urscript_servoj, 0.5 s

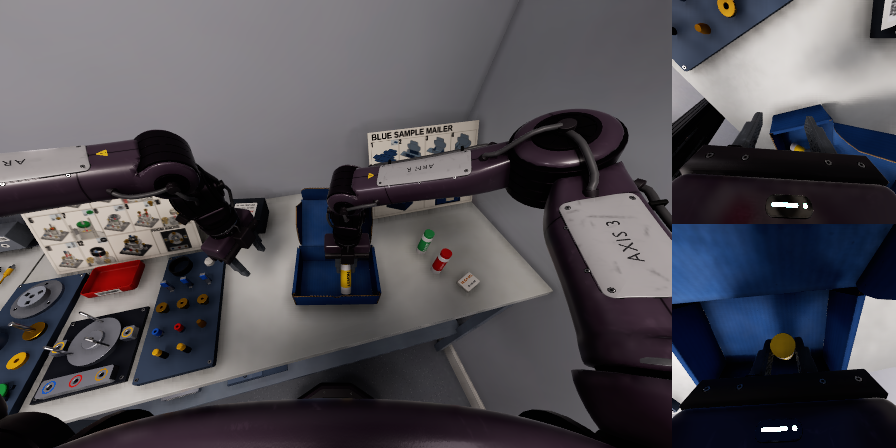R joints 103 11 -119 91 -64 17 -11, 455 -26 67, -9 -1 -100, 2 -100 0, 30. L joints 122 55 -123 119 -67 17 43, 424 203 162, 0 -17 -99, 95 -32 6, 60. Torso joints 767. Base. Head 0 49. Camera 134 2 625, 66 0 -76, 0 -100 0
servoj([1.7890, 0.1869, -2.0824, 1.5853, -1.1178, 0.2900, -0.1997]) # right
rq_move(186) # right
servoj([2.1222, 0.9683, -2.1468, 2.0792, -1.1731, 0.2904, 0.7560]) # left
rq_move(115) # left
set_torso([0.767])
set_base([0.000, 0.000, 0.0000])
set_head([0.0008, 0.8516])

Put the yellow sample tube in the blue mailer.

servoj([1.7427, 0.1674, -2.1649, 1.6128, -0.9835, 0.0208, -0.1520]) # right
rq_move(152) # right
servoj([2.1300, 0.9689, -2.1430, 2.0800, -1.1800, 0.2987, 0.7570]) # left
set_torso([0.764])
set_base([0.000, 0.000, -0.0002])
set_head([-0.0007, 0.8503])
